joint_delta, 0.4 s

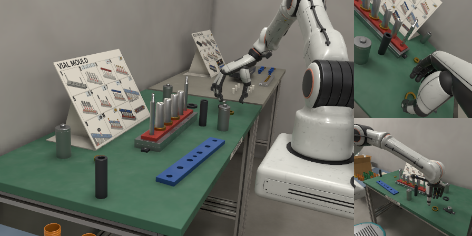R joints 66 50 67 20 78 -125, 462 -550 80, 0 2 -100, 95 32 1, 66, tips 21 23 177, 30 110 178, 6 110 178, -17 111 173, -39 114 155. Torso joints 507. Base. Camera 31 1015 480, 38 -88 -30, -91 -41 5

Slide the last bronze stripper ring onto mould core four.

R505581397485514502499t500500500i500500500m500501500r500500500l500500500
